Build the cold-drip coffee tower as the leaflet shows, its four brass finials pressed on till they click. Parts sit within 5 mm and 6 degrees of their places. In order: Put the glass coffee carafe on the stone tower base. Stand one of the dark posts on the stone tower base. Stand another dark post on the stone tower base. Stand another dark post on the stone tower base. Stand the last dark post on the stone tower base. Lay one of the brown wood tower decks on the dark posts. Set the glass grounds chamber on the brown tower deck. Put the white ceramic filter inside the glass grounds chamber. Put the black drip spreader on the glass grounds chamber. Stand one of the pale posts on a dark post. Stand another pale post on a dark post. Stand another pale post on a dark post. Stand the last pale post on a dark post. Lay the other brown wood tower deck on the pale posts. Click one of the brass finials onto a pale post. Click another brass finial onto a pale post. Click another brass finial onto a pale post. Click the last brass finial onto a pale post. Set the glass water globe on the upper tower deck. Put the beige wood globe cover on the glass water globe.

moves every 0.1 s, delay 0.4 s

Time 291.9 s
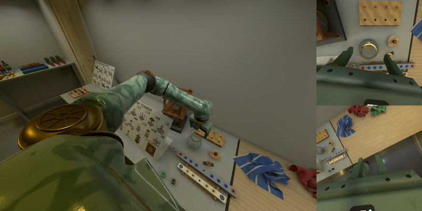C540 R621553200529593524563500422034e590536124 L558635348518597515563500422089e483552349 E551540

L498521497
L498524496
L499522497
L500518499
L500513500
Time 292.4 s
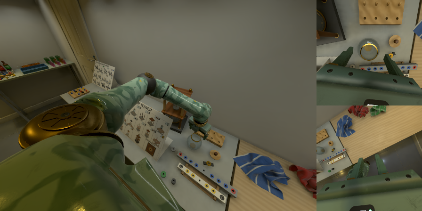C540 R621553200529593524563500422034e590536124 L558639348518597515563500422089e483554349 E551540

L500508500
L499504500
hold
hold
L500499500500500500460
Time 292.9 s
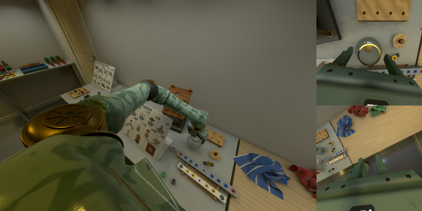C540 R621553200529593524563500422034e590536124 L558649347518597515563500422089e485561346 E551540

L500499500500500500460
L500499500500500500460
L499500500500500500490
L499501500500500500490
L500501500500500500490
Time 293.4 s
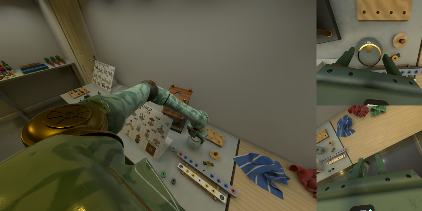C540 R621553200529593524563500422034e590536124 L558650347518597515563500422066e485562346 E551540

hold
hold
hold
hold
L500491500
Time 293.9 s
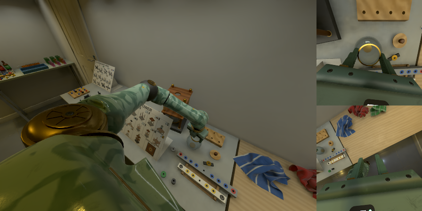C540 R621553200529593524563500422034e590536124 L558650347518597515563500422060e485561346 E551540

L500479500
L500463500e495476508
L499452500
L499446500
L500444500
L500444499501500500500
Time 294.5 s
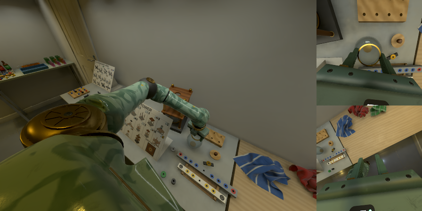C540 R621553200529593524563500422034e590536124 L558644347518597515563500422060e484559347 E551540

L500444499
L500444500
L500444500
L500443501
L499444502
